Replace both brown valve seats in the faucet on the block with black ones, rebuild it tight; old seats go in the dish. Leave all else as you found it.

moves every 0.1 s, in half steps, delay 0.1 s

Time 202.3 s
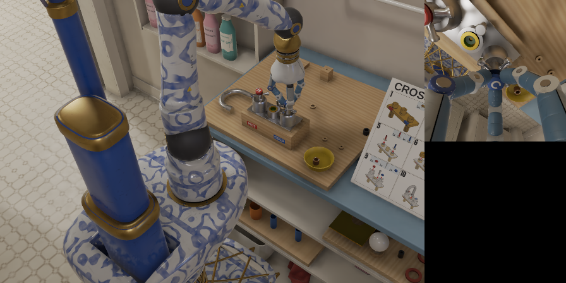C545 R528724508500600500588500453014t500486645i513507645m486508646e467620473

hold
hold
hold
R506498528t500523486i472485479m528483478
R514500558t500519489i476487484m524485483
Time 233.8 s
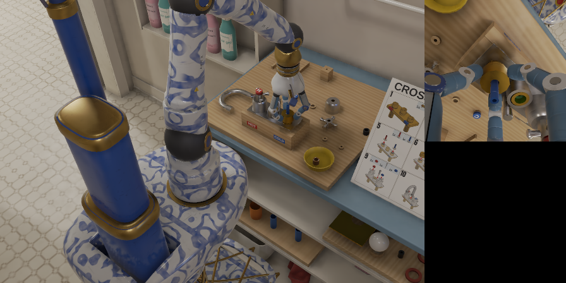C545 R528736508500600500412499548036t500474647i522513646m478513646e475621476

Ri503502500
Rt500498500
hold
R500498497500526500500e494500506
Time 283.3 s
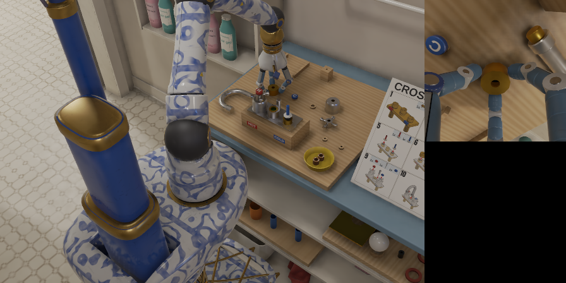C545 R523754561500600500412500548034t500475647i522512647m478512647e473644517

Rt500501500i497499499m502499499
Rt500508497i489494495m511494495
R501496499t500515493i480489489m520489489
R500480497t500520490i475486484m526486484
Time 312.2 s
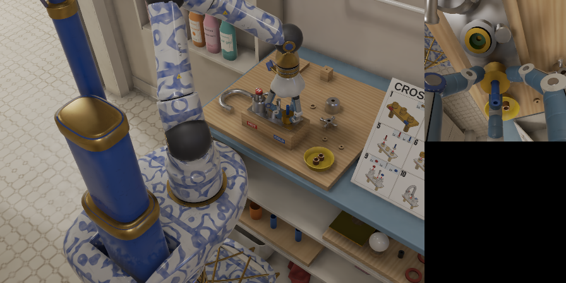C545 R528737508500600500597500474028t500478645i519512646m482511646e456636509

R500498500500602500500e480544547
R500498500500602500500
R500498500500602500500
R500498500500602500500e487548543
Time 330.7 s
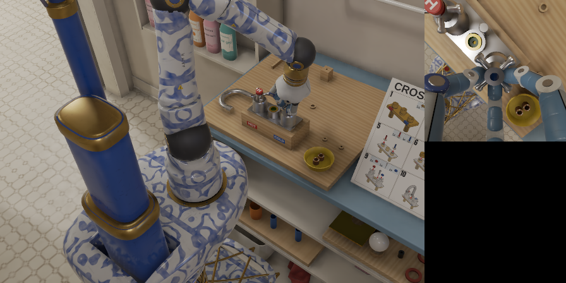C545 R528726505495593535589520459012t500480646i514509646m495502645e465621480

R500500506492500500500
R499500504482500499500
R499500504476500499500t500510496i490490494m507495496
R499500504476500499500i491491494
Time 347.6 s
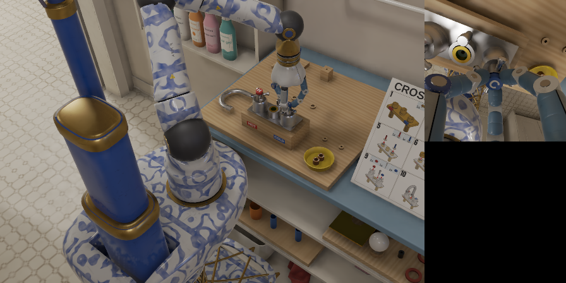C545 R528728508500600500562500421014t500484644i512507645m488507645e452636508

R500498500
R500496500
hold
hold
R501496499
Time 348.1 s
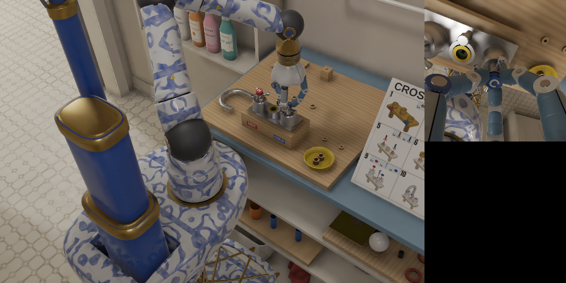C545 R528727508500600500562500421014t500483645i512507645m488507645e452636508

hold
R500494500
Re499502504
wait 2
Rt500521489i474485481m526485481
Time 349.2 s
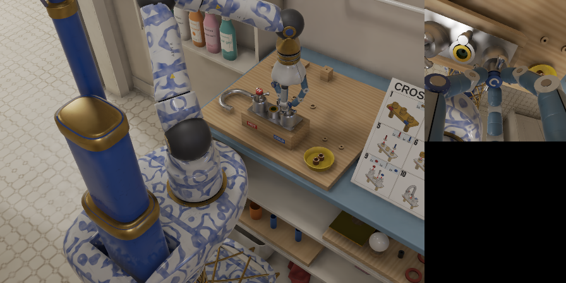C545 R528727508500600500562500421019t500481645i515508646m485508646e452636508

Rt500494500i506503500m494503500
Rt500487501i512507500m488507500
Rt500483502i516509501m484509501
Rt500481501i517510501m483510501
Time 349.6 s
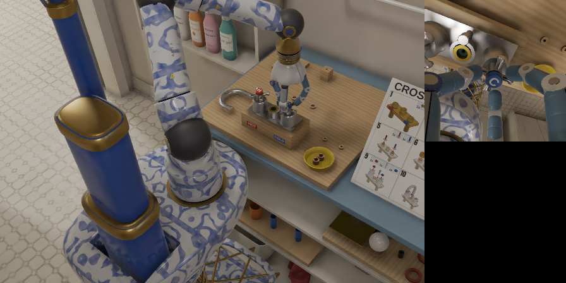C545 R528727508500600500562500421043t500468646i525514646m475514646e452636508

Rt500481501i517510501m483510501
Rt500482500i517510500m484510500
Rt500482500i517510500m484510500
Rt500482500i516509500m484510500
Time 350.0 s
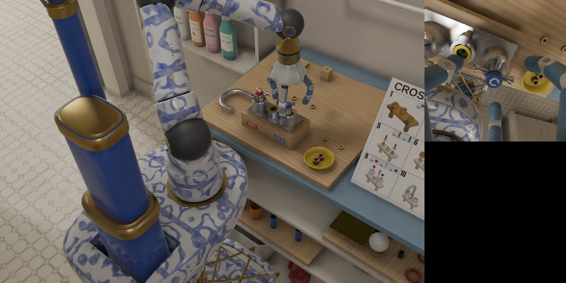C545 R528727508500600500562500421090t500445647i545526647m455526647e452636508

Rt500481500i516509500m484509500
Rt500482499i516509499m484509499
Rt500486499i516509499m484509499
Rt500492500
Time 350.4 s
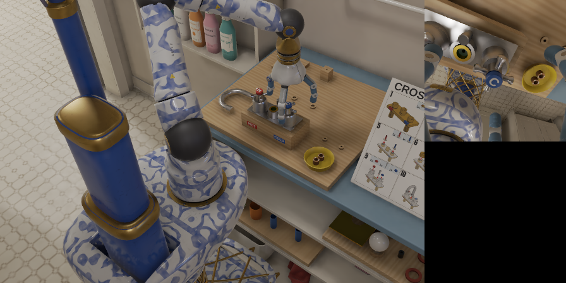C545 R528727508500600500562500421137t500422646i566538647m435538647e452636508

Rt500496500i505503500
Rt500499500
hold
hold
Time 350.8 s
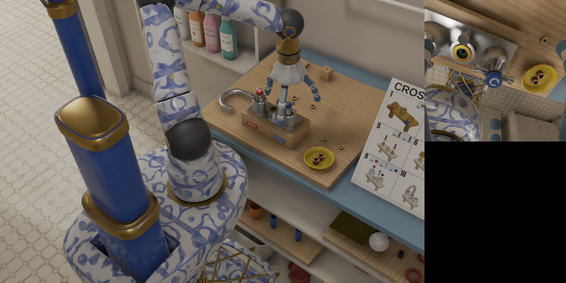C545 R528727508500600500562500421142t500418646i571541647m429541646e452636508

R500498500
R500484500
R499472501500496500500
R496470504500486500500
R492472509501476501500
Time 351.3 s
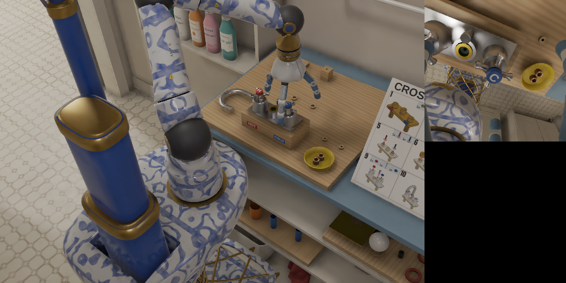C545 R528723508500600500564500423142t500418646i571541647m429541646e450635506

R486476514500464500500
R482480522500454500500
R475488529500448500500
R471494536499444501500
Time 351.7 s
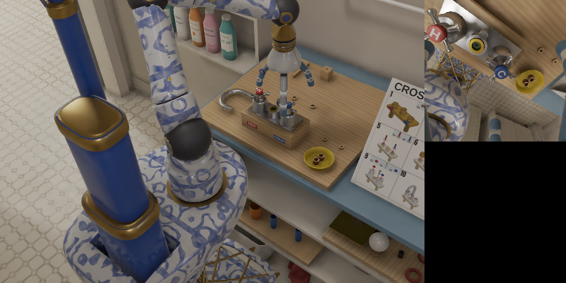C545 R525718512500600500584500445142t500418646i571541647m429541646e447631499

R467500540499442501500
R465502542501442501500
R464506540501440501500e494490475
R464510543500440500500
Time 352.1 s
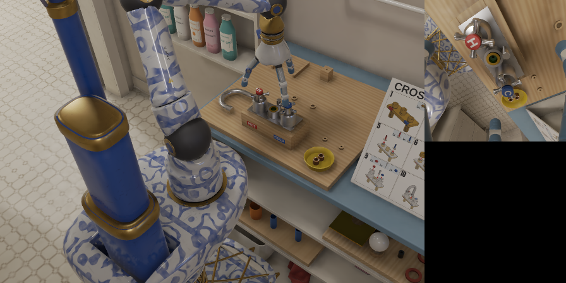C545 R517718521499600500599500487142t500418646i571541647m429541646e445628494

R463512545500440500500
R460516545501440501500
R461520546501440501500
R461524549501442501500
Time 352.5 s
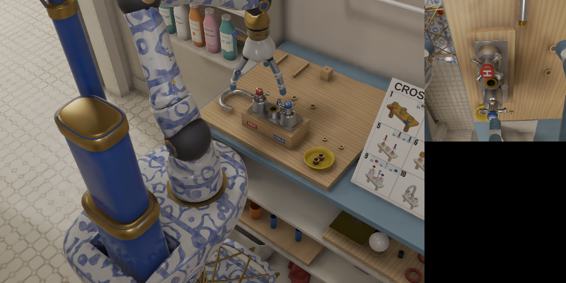C545 R509721531500600499594501534142t500418646i571541647m429541646e446627490

R460526547503442500500
R460530547501440499500e499506513
R459536549500440500500e496512524
R459542549501442501500e499514527
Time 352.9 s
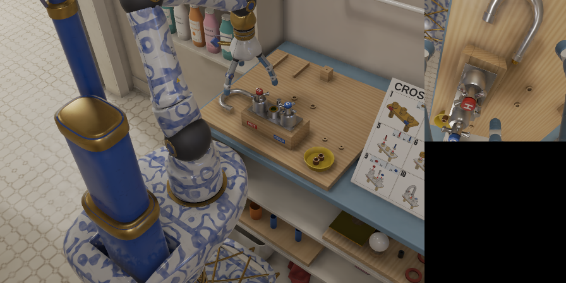C545 R500728541500600499569500572142t500418646i571541647m429541646e446628494

R463546545501450501500
R465548539501456501500
R471546533503464500500
R478540526503470500500
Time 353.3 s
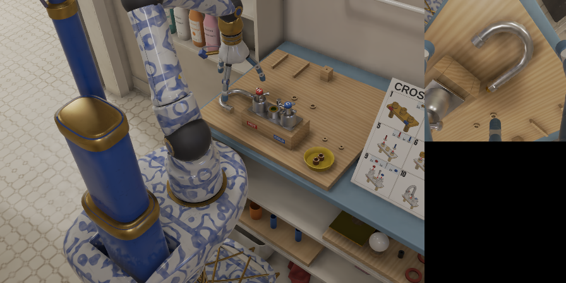C545 R491738551500600499537501593142t500418646i571541647m429541646e445632501

R483534520501478501500
R489526514500486500500
R494514506
R499504501
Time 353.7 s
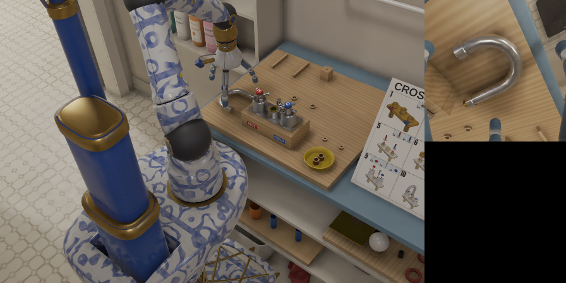C545 R488745555500600499523501597142t500418646i571541647m429541646e445635505

hold
hold
R500524500501500501500
R501548501
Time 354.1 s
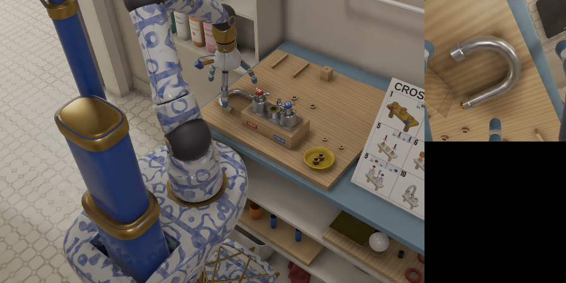C545 R488746555500600500523500597142t500418646i571541647m429541646e446636506

R501550501e499522530
R501538499
R500520497
hold
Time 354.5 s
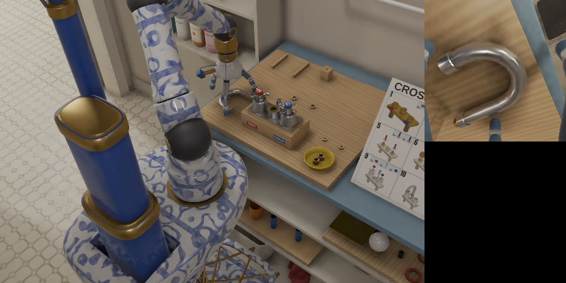C545 R488756555499600500523500597142t500418646i571541647m429541646e446640511

hold
hold
Rt500504500i497499500m503498500
R500500500t500509500i493496500m508495500
Rt500512500i490494500m511494500
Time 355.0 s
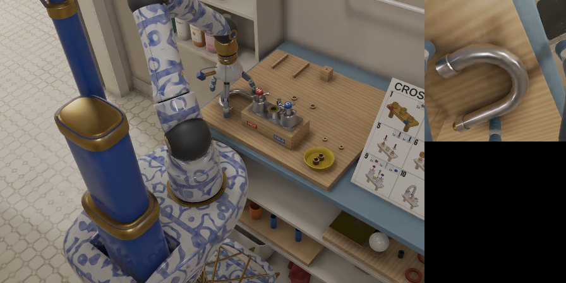C545 R488756555500600500523500597142t500421647i569540647m431540647e446639511

Rt500511500i490494500m510494500
R500500500t500505501i491495500m510494500
Rt500494500i491495499m499500500
Ri490495500
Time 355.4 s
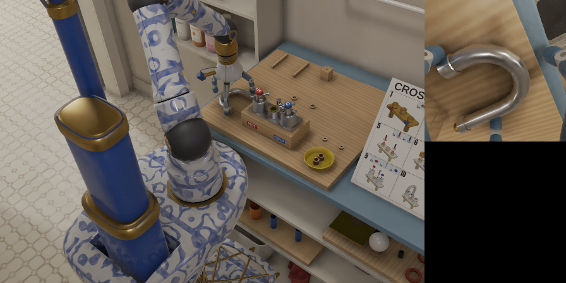C545 R488756555499600500523500597122t500428646i557533647m440537646e446640511

Ri490494500
Ri489494500
Ri490494500
Ri490494500
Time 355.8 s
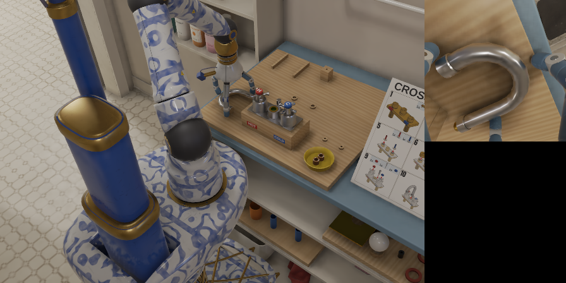C545 R488756555499600500523500597118t500423646i544526647m437537646e446640511

Rt500502500i494496500m501499500
Rt500514502i493496499m511493503
Rt500521502i486492497m521487503
Rt500524502i480488494m527484502
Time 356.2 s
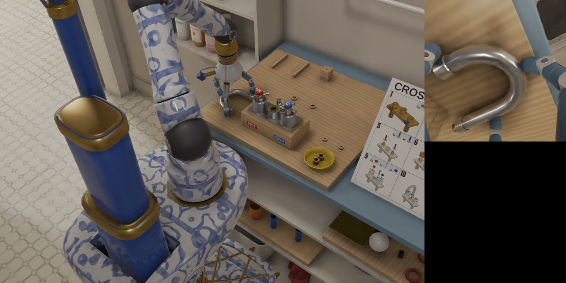C545 R488756555500600500523500597108t500428647i538522647m440536647e446640511

Ri480488494m526483501
hold
hold
hold
hold
hold
hold
hold
hold
hold
Ri480490495m525482501
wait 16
R500496500
R500480500
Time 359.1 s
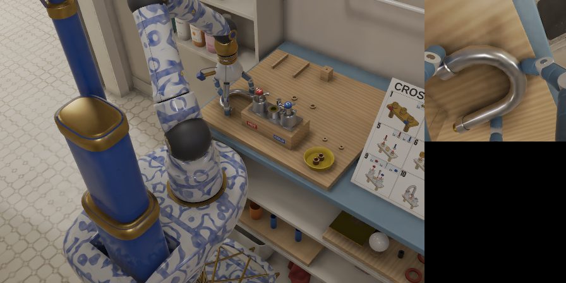C545 R488756555500600500523500597106t500429647i536522646m441536647e446639511

R500462500
R501442499503500503500
R503424497506500506500
R505412491513500515500i480490495m524481501e528452436
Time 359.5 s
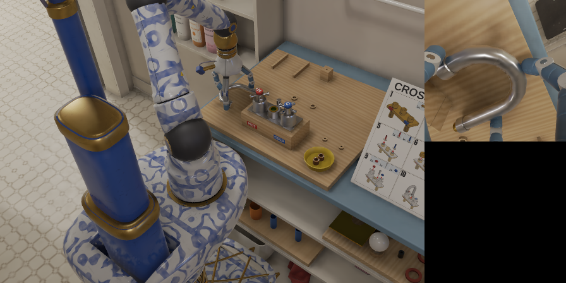C545 R488746555498600502523498597106t500429647i536522646m441536647e447633503

R510406484523500525500e551446418
R516406471533500535500e570448404
R523408461539500543500
R526414453542500549500
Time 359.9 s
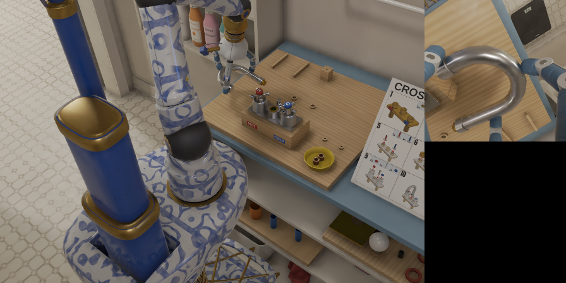C545 R490726551477595522525484595105t500429647i536522646m440536647e461622483

R529422447546500553500
R530430443551498554500i482490495m525483501
R531438441551498554500
R536446437551500554500
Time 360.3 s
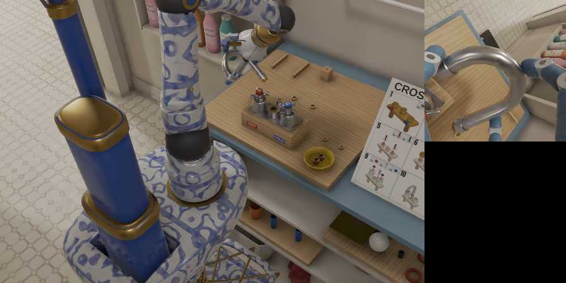C545 R495708540445566551535463586105t500429647i535522646m440535647e471621479

R537454436551500551500
R534466441542500543500e590540551
R529478450533500535500e587534520
R525484451528498532500e589526480
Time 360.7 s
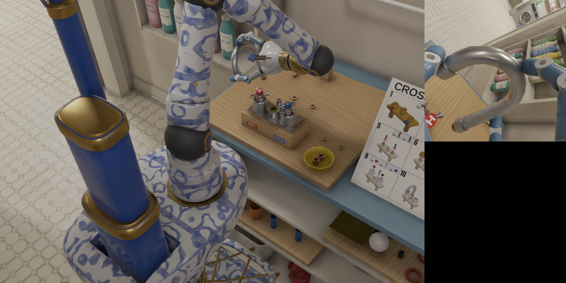C545 R502697527430524567551451571105t500429647i535522646m440535647e489628488

R527490446525498526500e588518440
R537500430519500518500t500521501m526484501e585516418
R537522427510500510500e576522424
R529550444504500504500e571532443
